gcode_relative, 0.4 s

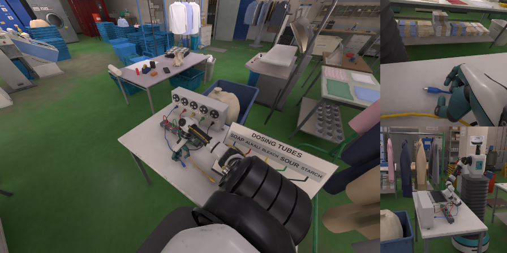R 348 -341 843, -43 16 -89, 45 89 -6, 14, tips 17 26 106, 17 67 108, 6 44 74, -10 40 66, -21 39 60. Base. Head -49 44. Camera 49 -67 1515, 47 -54 -70, -75 -66 0

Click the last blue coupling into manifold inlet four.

G91 G1 X-14.8 Y8.6 Z-5.7 A0.2 B0.0 C9.3 S14.6
